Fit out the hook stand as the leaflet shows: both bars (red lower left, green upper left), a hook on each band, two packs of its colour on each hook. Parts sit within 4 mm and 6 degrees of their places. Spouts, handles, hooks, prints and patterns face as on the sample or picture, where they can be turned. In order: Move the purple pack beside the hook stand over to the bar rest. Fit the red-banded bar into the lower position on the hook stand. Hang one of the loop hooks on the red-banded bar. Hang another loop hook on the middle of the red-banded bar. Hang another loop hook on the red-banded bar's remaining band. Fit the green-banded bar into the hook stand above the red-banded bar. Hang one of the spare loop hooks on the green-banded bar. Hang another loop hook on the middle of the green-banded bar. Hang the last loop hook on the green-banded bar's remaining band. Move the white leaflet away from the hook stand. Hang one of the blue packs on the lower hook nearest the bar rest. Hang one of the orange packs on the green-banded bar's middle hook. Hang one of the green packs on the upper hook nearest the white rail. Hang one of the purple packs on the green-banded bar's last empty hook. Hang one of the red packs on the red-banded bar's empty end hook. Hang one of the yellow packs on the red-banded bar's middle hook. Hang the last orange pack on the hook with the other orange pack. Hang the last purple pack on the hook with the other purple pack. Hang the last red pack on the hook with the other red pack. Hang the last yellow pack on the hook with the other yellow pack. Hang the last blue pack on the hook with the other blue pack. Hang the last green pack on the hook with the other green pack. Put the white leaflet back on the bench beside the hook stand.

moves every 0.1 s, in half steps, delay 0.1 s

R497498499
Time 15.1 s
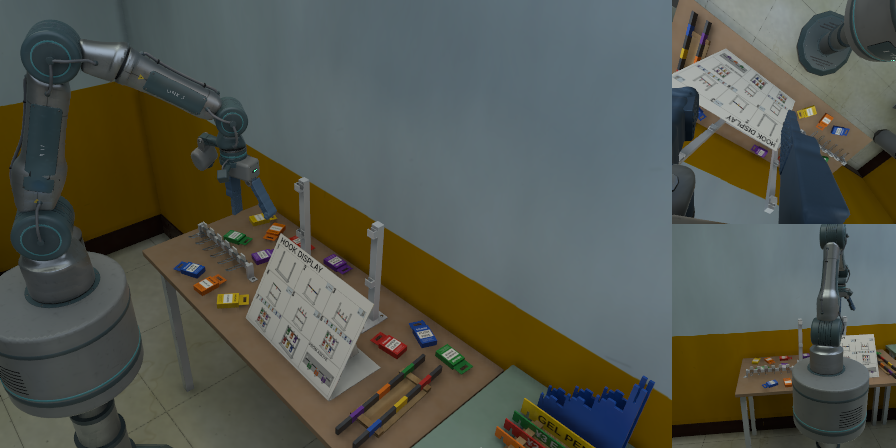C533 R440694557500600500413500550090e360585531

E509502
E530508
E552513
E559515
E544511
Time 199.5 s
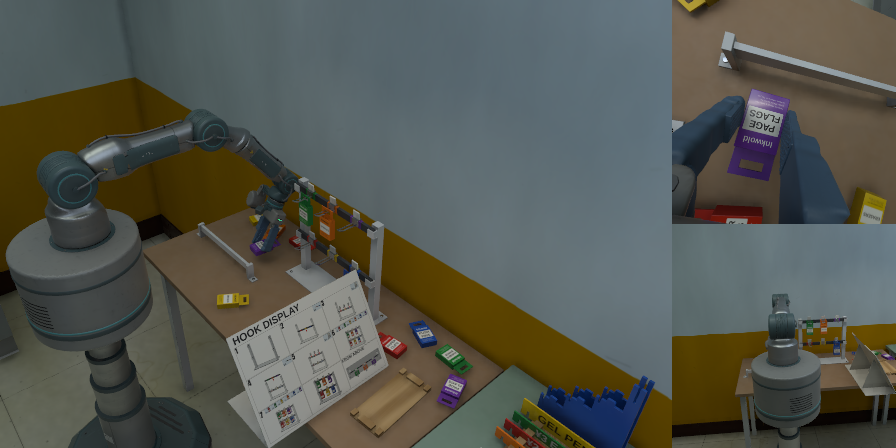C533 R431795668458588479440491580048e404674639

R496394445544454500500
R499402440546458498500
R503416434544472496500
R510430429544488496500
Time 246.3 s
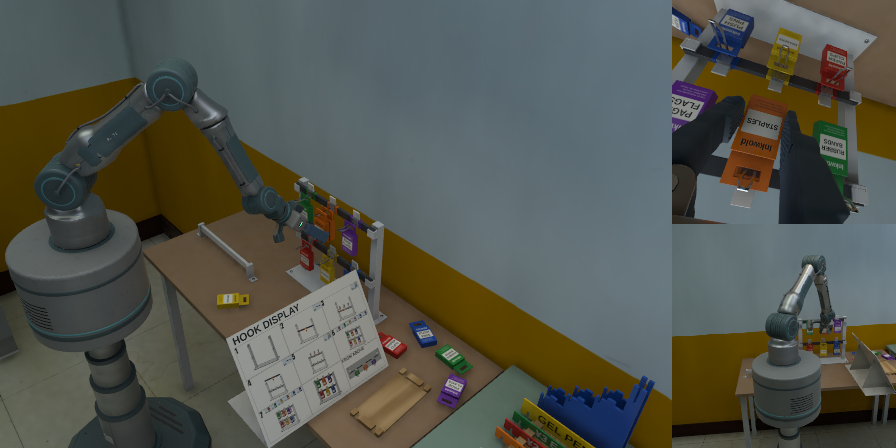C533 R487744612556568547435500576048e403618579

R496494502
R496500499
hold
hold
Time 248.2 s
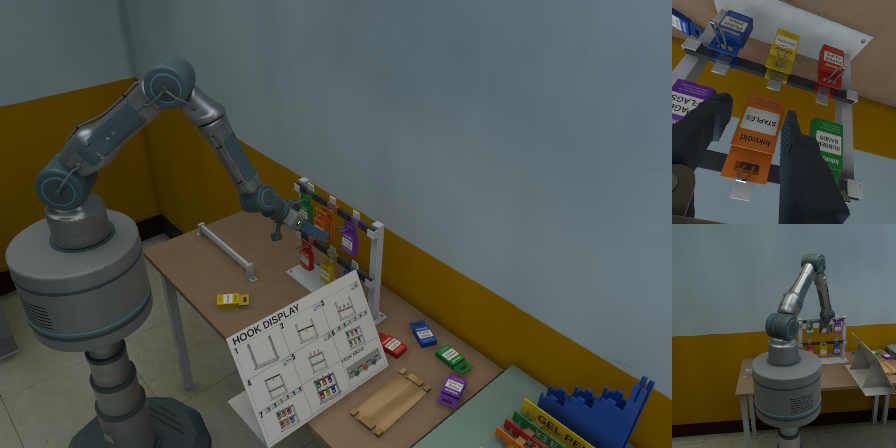C533 R485742611555568547435500576061e400615579

R441470495499498510500
R429474513498496514500
R416476532496490515500
R410474548494482513500
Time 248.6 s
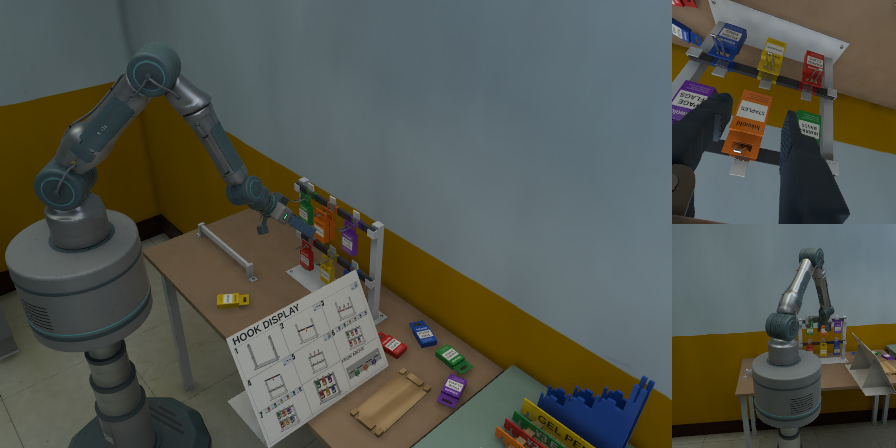C533 R474736610551572548434497575061e393607578

R415472549492478509500
R426474544492478506500
R446480534493482504500
R464488520496488504500
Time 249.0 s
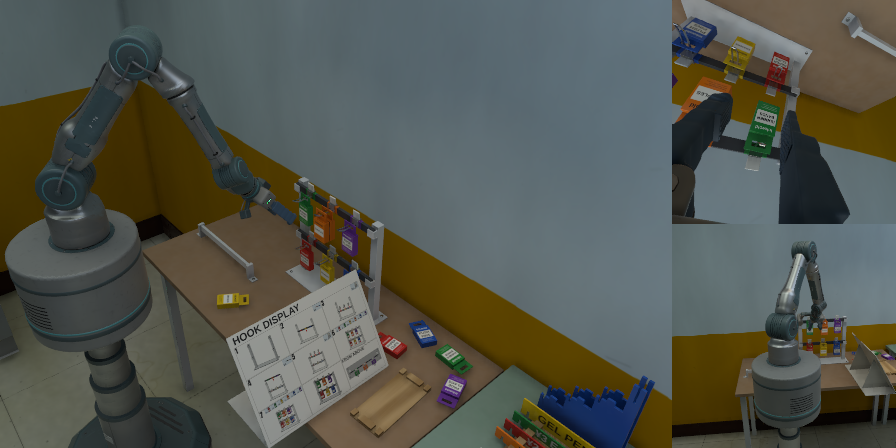C533 R457731620540577550425496566061e382600582

R482494510
R493496504
hold
hold
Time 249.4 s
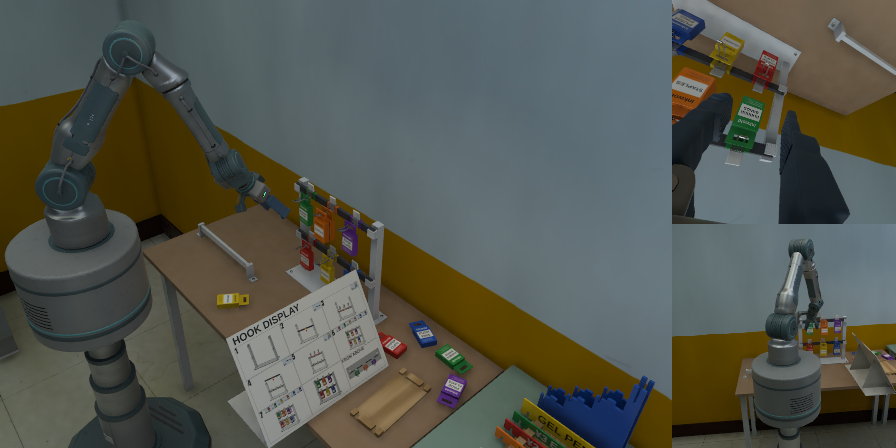C533 R453730623536579550422496562061e380598584

hold
B499497500
B496492500
R497498497 B493485500
B489479500
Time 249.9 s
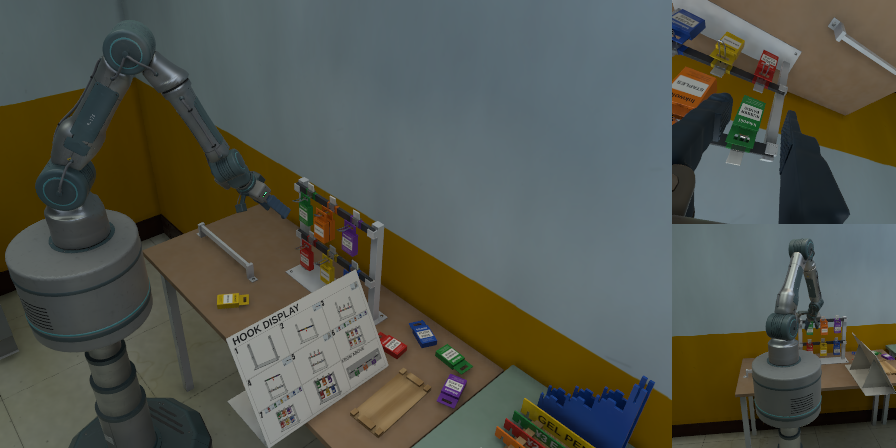C533 R453729622536579550422496562061e381598582

B487473499
B484468499
B481462499
B478457499
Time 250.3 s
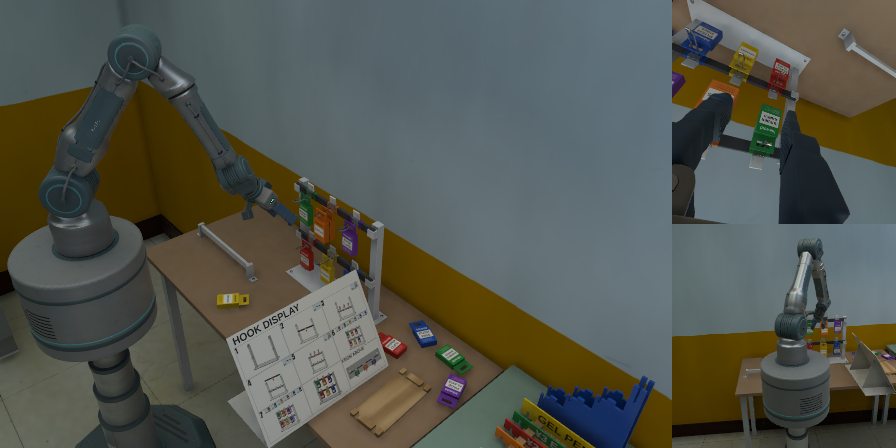C533 R460729612536579550422496563061e387598572

B476452499
B475448499
B473444499
B471441499
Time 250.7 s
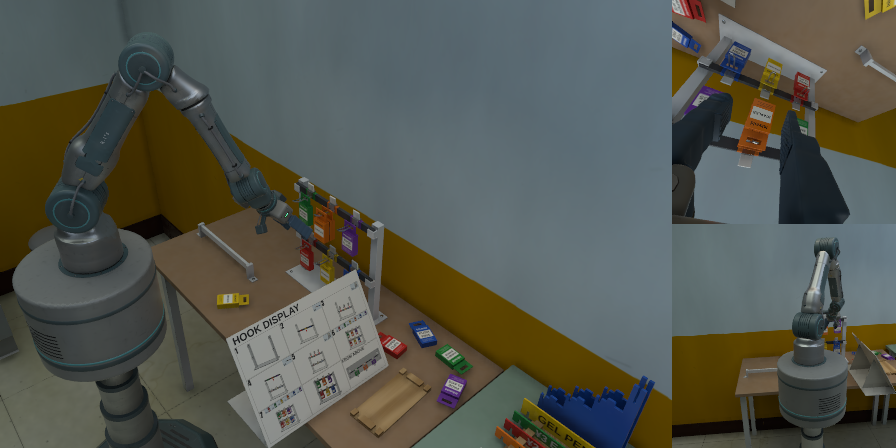C533 R472729593536579550422496563061e399598554

B469438499
B467435498
B466433498
B466432499
